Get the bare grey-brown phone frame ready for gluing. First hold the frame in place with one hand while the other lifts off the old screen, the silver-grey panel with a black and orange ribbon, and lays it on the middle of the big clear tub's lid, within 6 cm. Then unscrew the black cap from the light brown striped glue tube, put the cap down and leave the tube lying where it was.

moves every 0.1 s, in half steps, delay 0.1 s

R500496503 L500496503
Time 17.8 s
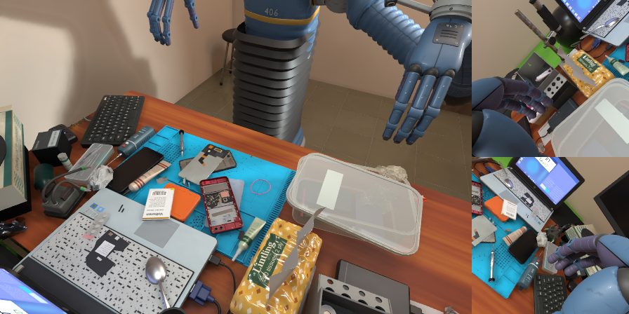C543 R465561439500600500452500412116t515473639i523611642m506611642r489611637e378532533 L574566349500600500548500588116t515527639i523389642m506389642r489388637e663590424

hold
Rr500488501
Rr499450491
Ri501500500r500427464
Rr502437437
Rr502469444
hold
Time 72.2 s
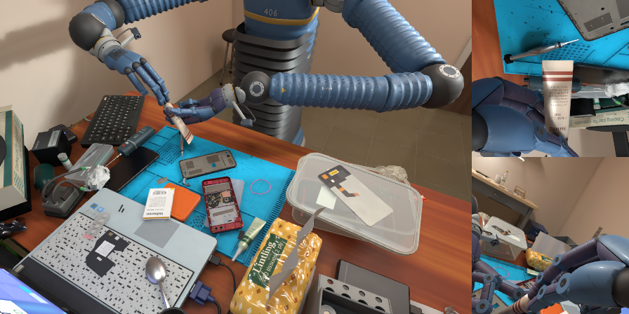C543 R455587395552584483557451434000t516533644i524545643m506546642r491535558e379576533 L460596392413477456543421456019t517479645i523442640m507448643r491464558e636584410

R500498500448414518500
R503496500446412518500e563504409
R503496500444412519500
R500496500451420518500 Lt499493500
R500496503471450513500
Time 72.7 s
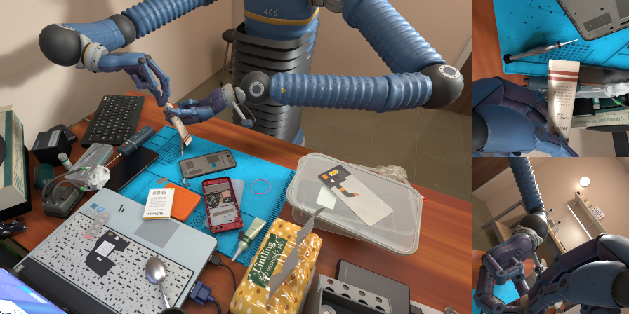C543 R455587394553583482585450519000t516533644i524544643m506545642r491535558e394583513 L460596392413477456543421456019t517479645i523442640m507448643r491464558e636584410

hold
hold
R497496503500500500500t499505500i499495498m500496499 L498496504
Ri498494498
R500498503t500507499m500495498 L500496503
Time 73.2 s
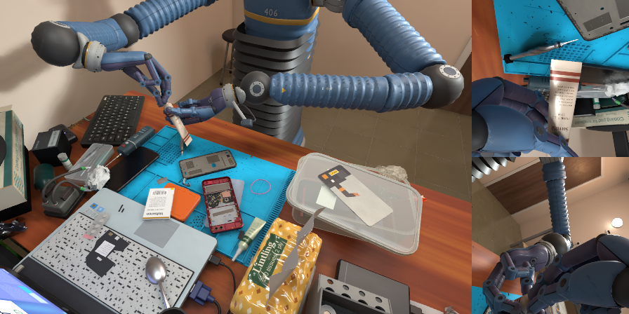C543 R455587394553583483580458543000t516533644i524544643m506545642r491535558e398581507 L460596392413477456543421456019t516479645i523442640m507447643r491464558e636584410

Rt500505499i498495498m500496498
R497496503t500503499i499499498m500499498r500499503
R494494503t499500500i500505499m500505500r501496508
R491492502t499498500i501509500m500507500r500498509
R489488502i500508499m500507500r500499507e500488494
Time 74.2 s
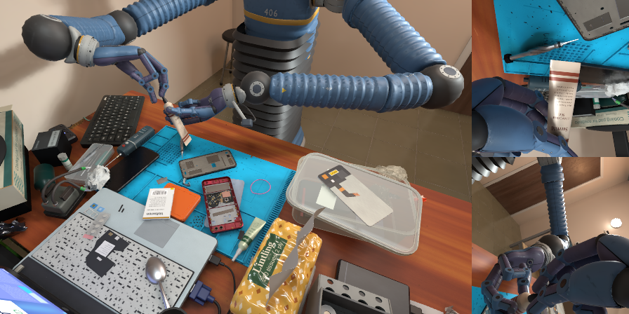C543 R452584395552583483580458543010t515530644i523556642m506555642r491531571e397578507 L460596392413477456543421456019t516480645i523442640m507448643r491464558e636584410

R500488506504508499500m500502500
R500494506526540493500i500499501 Lt498492500m499510494
R500498506546572485500t500499500e458522561
R497498506553586481500
R498494507553590481500
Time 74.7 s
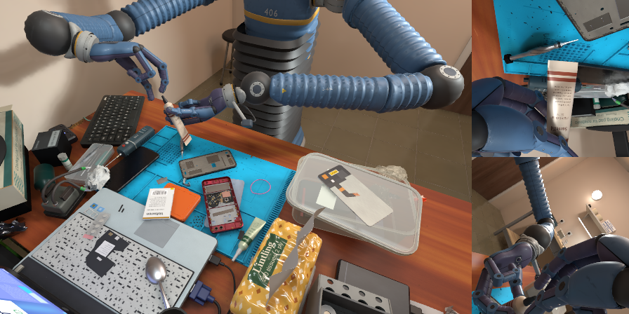C543 R451582396552584484586450512021t515524644i523560642m506560642r491531571e392580514 L460596392413477456543421456019t516480645i523442640m506448643r491464558e636584410

R501496504552588482500e446486580 Lt499492500m500509495
R501496504549582482500
R501496504545574483500e458442558
R503496503539566486500
R501494501534562487500 L501496501
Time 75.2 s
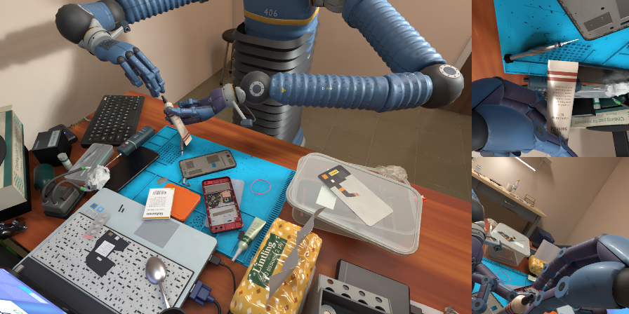C543 R451582396552584484554453430022t515523644i523560643m506560642r491531571e378573534 L460596392413477456543421456019t516480645i523442640m507448643r491464558e636584410

R501498501533558489500e481408520
R500496503533554489500
R503494503532552490500
R503492503533554491500
R503494503534556490500
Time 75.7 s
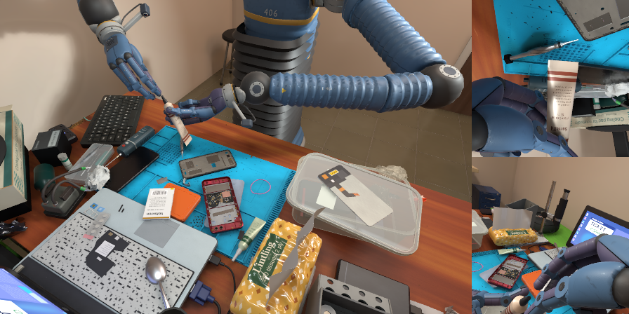C543 R452582396553583483505478403022t515523644i523560643m506560642r491531571e373548541 L460596392413477456543421456019t516480645i523442640m507448643r491464558e636584410

R501496501536558489500e515456475 L500496503
R501496501540564487500
R504494502547576483500
R503494500553586484500e538446441
R504496499556588484500
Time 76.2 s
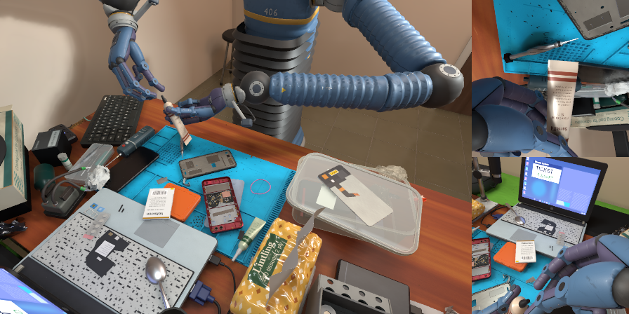C543 R452581396553583483449515415022t515523644i523560643m506560642r491531571e377533535 L460596392413477456543421456019t516480645i523442640m507448643r491464558e636584410

R506494500557588482500e554450423 Le494498497
R504498502557588482500
R503494500557588482500
R501494501559588481500e560484423
R503494503549572485500
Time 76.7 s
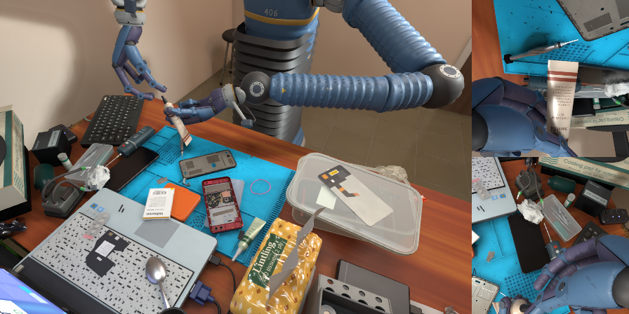C543 R452581395552583482415552495022t515523644i523560643m506560642r491531571e389522518 L460596392413477456543421456019t516480645i523442640m507448643r491464558e636584410

R503494503526538493500
R503496503509510498500
hold
L498496504
hold
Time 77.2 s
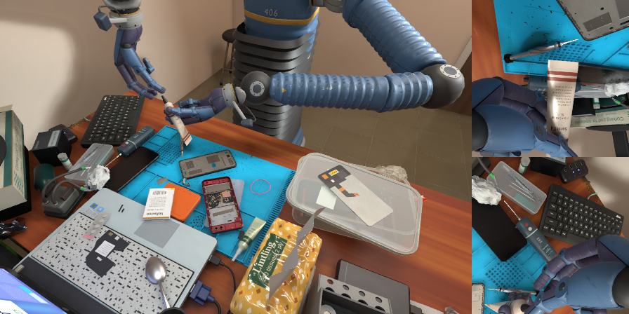C543 R452581396552584483423555534022t515523644i523560643m506560642r491531571e395520511 L460596392413477456543421456019t516480645i523442640m507448643r491464558e636584410

R501498501
R508500503500502506500
R515502502500502511500 L500496503
R523502501498502515500
R524506500498504515500
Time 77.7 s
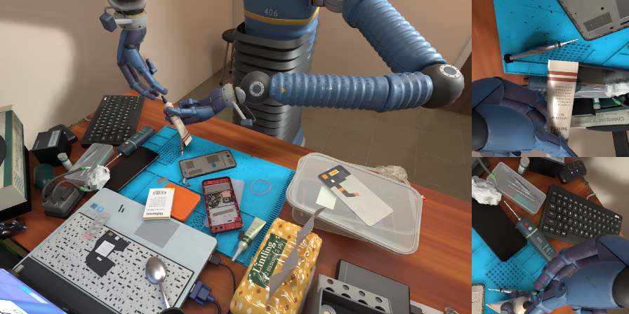C543 R454582395547586483421550535022t515523644i523560643m506560642r491531571e398518508 L460596392413477456543421456019t516480645i523442640m507448643r491464558e636583410

R521512499500504511500
R514516498
R506510500
hold
hold
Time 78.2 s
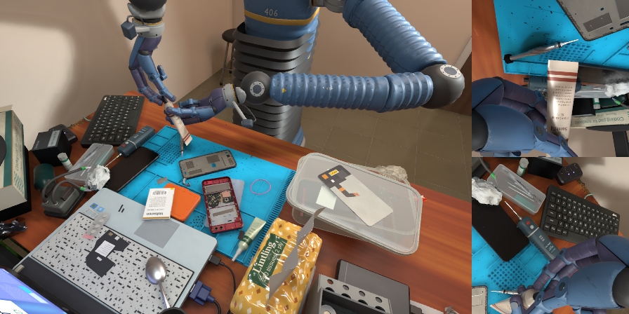C543 R458586394541589481418545536022t515523644i523560643m506560642r491531571e400518506 L460596392413477456543421456019t516480645i523442640m507448643r491464558e636584410

R500496503t500501500i500498500
R500498503t500505500i500494500m500496501
hold
Rt500505499i500494499m500495500
Rt500504499i500499499m500494499
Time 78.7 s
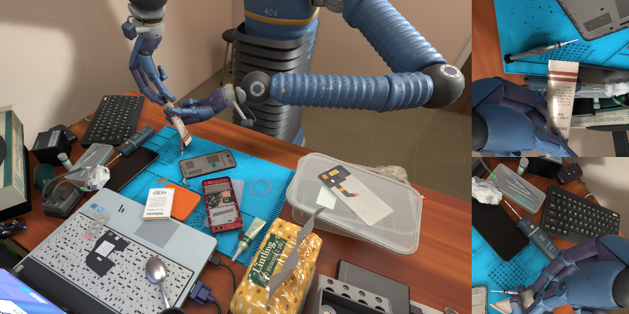C543 R458586394541589481418545536015t515527644i524556643m506557643r491531571e400518506 L460596392413477456543421456019t516480645i523442640m507448643r491464558e636583410

Rt500505499m500494499
Rt500499500m500495500
Rt500502500i500497499m500500499
R500496503499496501500t500505500i499495499m500499499r500501497
R500496503483464508500t500505500i499496499m500501499r500500496e488498514
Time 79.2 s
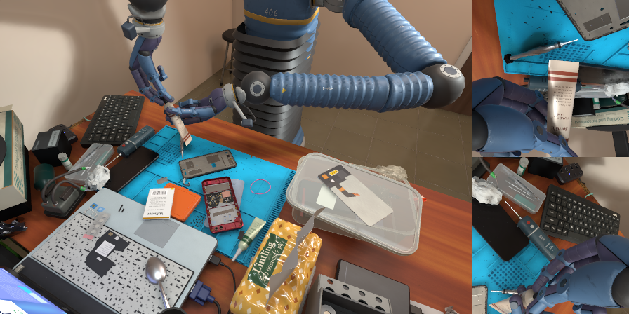C543 R458586394541589481418545536009t515530644i524556642m506552642r491531571e400518506 L460596392413477456543421456019t516480645i523442640m507448643r491464558e636583410

R500496506465428516500m500499500r500500496
R498496507458410520500r500501496e454506553
R498498507457406518500t500503500m500498499 L498498504
R498498507455404519500t500504500i500496499r500501497e445528564
R497496506455404519500m500498499r500501498 Le496500498
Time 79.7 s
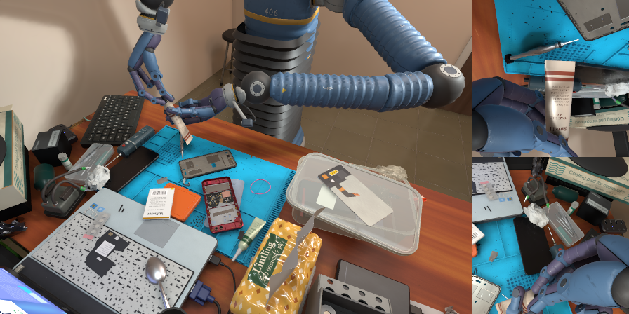C543 R458586395541589482411535470005t515533644i524554642m506552642r491533565e391518517 L460596392413477456543421456019t516480645i523442640m507448643r491464558e636583410

R500496506455406519500r500501498
R497500506455408517500i499497499e454560556
R496496504461418514500e464542550
R497496503467432511500r500500499e480520532 Le496496498
R500496503471440510500 Li500500501e496500498
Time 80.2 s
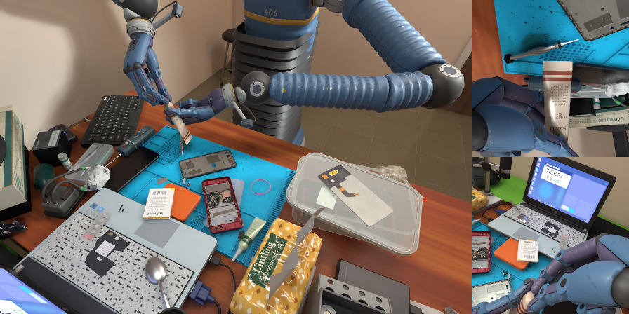C543 R457586396540590482465497406003t515534644i524553642m506552641r491534562e379528533 L460596392413477456543421456019t517480645i523442640m507449643r491464558e636584410

R500500503474444510500 L501498501m499509495
R497498500476448509500 Li500501500
R499496501476450509500e489578502 L499496501499500499500m499509496
R499496501477452508500
R497498503477450510500t499502499i500499499
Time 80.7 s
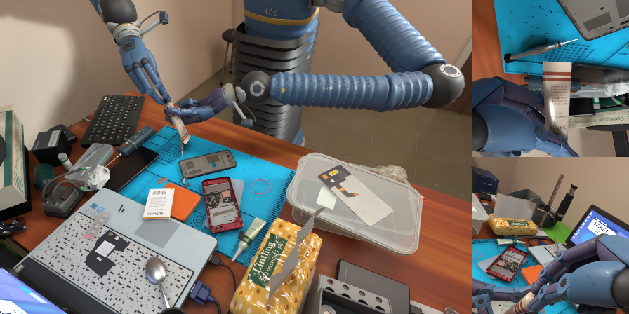C543 R457586396541589481520471406003t515534644i524553642m506551641r491534561e375542537 L460596392413478457542421456019t517480645i524442641m506449642r491464558e636583410

R499496501475446512500r500500501
R500498503475444512500
R500498500473442512500t499504500i499497500m500499500e523592466 Lt497493500i499500500
R500496500468432513500m500498500 Lt497494500i500499500m499507496
R500496500465422516500e542566439 Lt496495500
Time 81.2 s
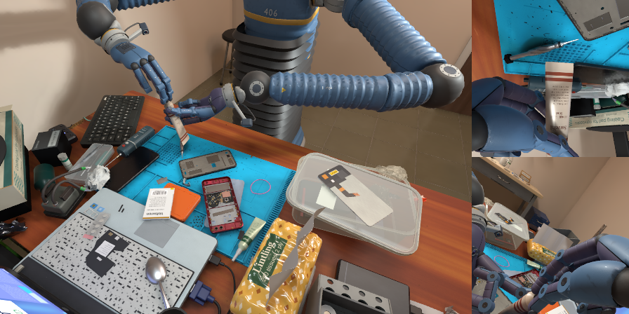C543 R456586395541589481565457438002t515534644i524553642m506551642r491534562e379566531 L460596392413478457542421456019t517480645i523442641m506449643r491464558e636583410

R501498499462414518500t500504500r500500499 Lm500507496
R501496499458408520500m500498499e559522413
R501496499457406521500
R501496499460410521500e563486412 Lt498494500
R501496499474440516500
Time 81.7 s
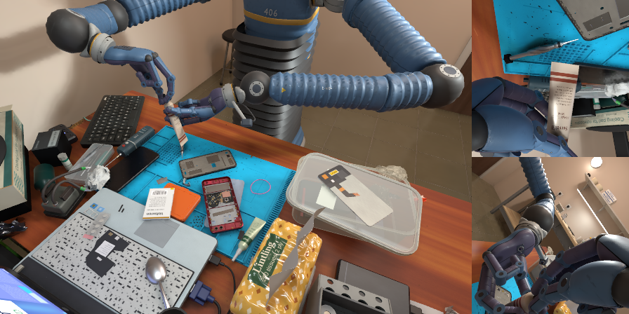C543 R456586395542589481591460513001t515535644i524552643m506550642r491534561e389572515 L460596392413478457542421456020t516480645i524441641m506449643r491464558e636583410

R500496500491476508500
R500496503
L498496504
hold
hold
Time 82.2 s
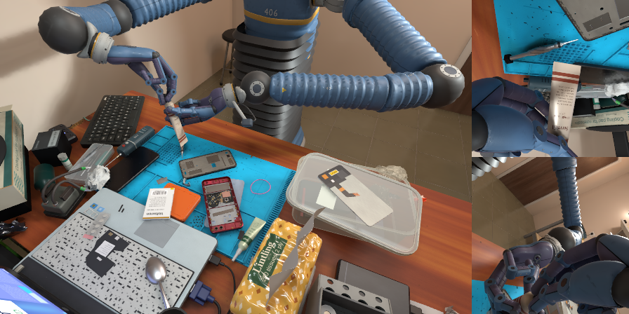C543 R456586395541589482586469541001t515535644i524552643m506550642r491534561e394570508 L460596392413477457542421456020t516480645i524441641m507449643r491464558e636583410

Rt500502500i500498499m500499500
Rt500501500i500499500m500499500
Rt500499500i500501500m500501500 L498496504
hold
Rt500499500i500502500m500502500
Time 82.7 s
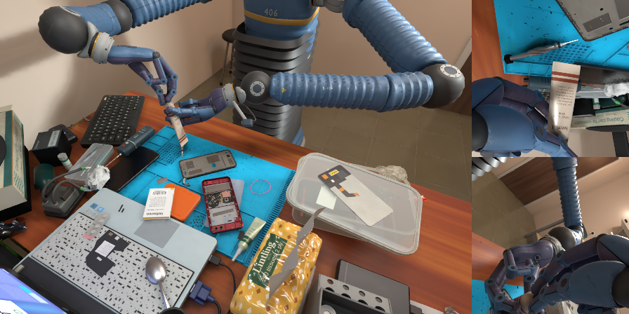C543 R456586394541589482586469540002t515534644i524553643m506551642r491534561e394570508 L460596392413478457542421456020t516480645i524441641m507449643r491464558e636583410

Rt500499500m500502500
R501496501t500495501i499505500m500505500
Rt500488501i499508500m500510500r500499504
Rt500487500i500506499m500508500r500498506
Rt500492499i500502499m500504500r500499507
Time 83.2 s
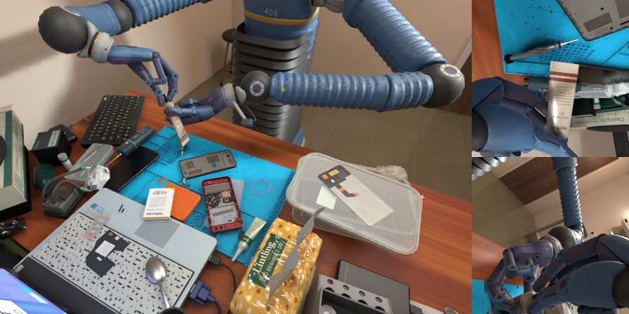C543 R456586394541589482586469540014t515529645i523558643m506557642r491533562e394570508 L460596392413478457542421456020t516480645i524441641m507449643r491464558e636583410

Rt500499499r500499505
Rt500502500i500499500
R498498504507516496500
R498498504523554490500r500500501e470514541
R498498507536584483500
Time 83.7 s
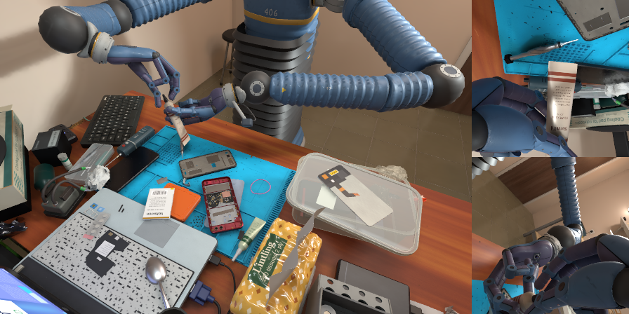C543 R456586394541589482587467536023t515523644i523560642m506561642r491531570e394570509 L460596392413478457542421456020t516480644i524441641m507449643r491464558e636583410

R497494508542594480500e446506580
R501496507540592479500e449486577
R503494506538588479500
R503494506535580482500e461446558
R501496504529570484500
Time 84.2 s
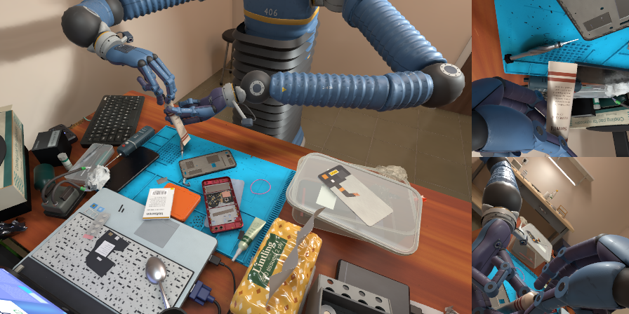C543 R456586395540590482575456451023t515523644i523560642m506561642r491532570e380567529 L460595393413478457542421456020t516480644i524441641m507449643r491464558e636583410

R503494503526560487500
R503494503525556488500 L500496500
R503494503523554490500e498398507
R501494504522552491500
R503494503522550491500
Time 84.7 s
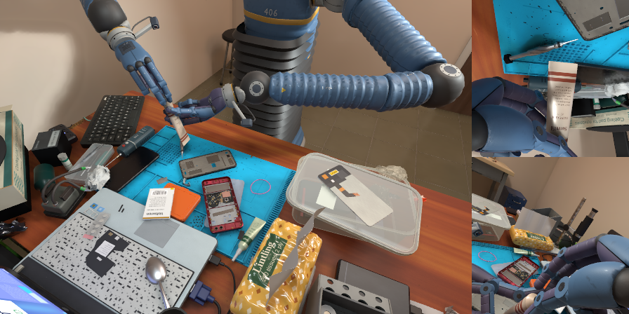C543 R457586396541589482525470408023t515523644i523560642m506561642r491532570e375538537 L460596392413478457542421456020t516480644i524441641m507449643r491464558e636583410

R504496504523548490500
R503496503525554488500e509492483
R503494500527562488500e509514475 L500496503
R503496500530568486500 Lt499494501i500501500
R506492500535578484500 L500494503
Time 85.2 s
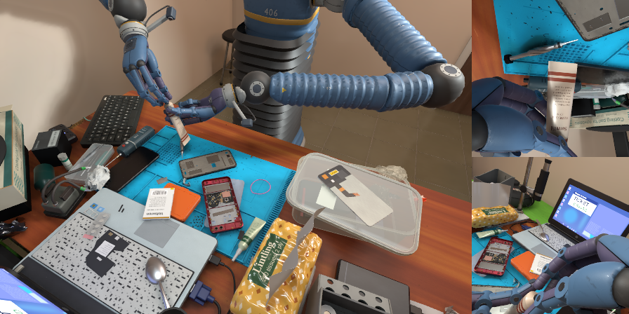C543 R457586396541589482474492404023t515523644i523560642m506561642r491532570e378531534 L460596392413478457542421456020t516480645i524441641m507449643r491464558e636583410

R506492500540588482500e539462439
R506494500543594482500e551458428
R504494499545594481500e555464424
R503496500546594482500 Le496504501
R501494499546596482500e562476423
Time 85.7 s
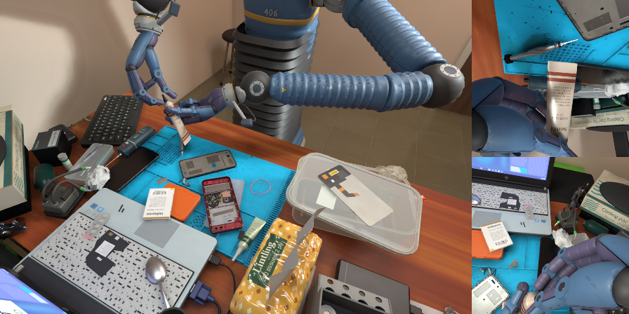C543 R458586395542589481418527449023t515523644i523560642m506561642r491532570e387523521 L460596392413478457542421456020t516480645i524442641m507449643r491464558e636583410

R503500500546596479500
R501496499545592481500e555504433
R501494501532562487500
R503494503514526495500
R500496506
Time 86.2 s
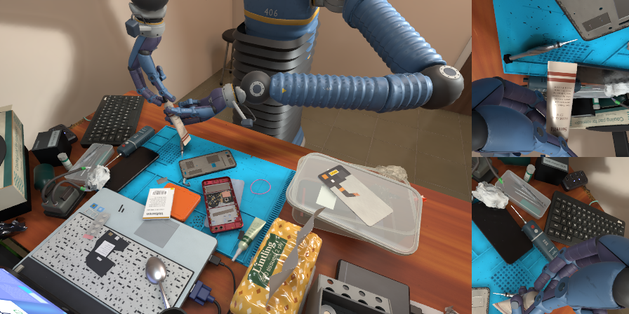C543 R457586394540589481417545533023t515523644i523560642m506561642r491532570e399519506 L460595392413477457542421456020t516480645i524442641m507449643r491464558e636584410

hold
hold
R501496501
hold
R501496501
